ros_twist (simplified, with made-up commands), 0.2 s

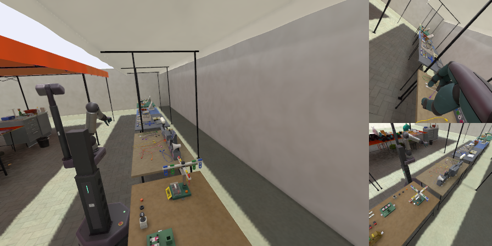R 518 -33 404, 42 -1 -91, 91 -2 42, 15, tips 14 26 125, 15 69 126, 6 43 74, -10 41 66, -21 39 59. Base. Camera -1443 -773 882, 96 -11 -27, -13 -99 -5

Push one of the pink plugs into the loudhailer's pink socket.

twist: {linear: {x: -0.005, y: 0.001, z: 0.002}, angular: {x: 0.00, y: 0.00, z: 0.00}}
gripper: {position: 0.015}
thumb: {thumb_x: 0.000, thumb_y: 0.000, thumb_z: 0.000}
index: {index_x: 0.000, index_y: 0.000, index_z: 0.000}
middle: {middle_x: 0.000, middle_y: 0.000, middle_z: 0.000}
ring: {ring_x: 0.000, ring_y: 0.000, ring_z: 0.000}
little: {little_x: 0.000, little_y: 0.000, little_z: 0.000}
cmd_vel: {linear: {x: 0.018, y: 0.001}, angular: {z: -0.03}}
